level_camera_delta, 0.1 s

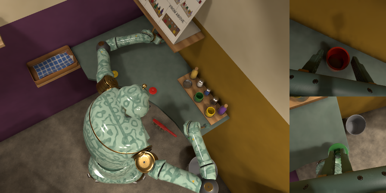R 328 1390 375, 21 97 12, 49 0 -87, 15. L 154 1412 1098, 50 70 52, 72 1 -70, 70. Base. Camera 1451, 3 91 41, 100 -3 0

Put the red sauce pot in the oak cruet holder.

R500500500500500500486 L501500500500500500494 B500500500
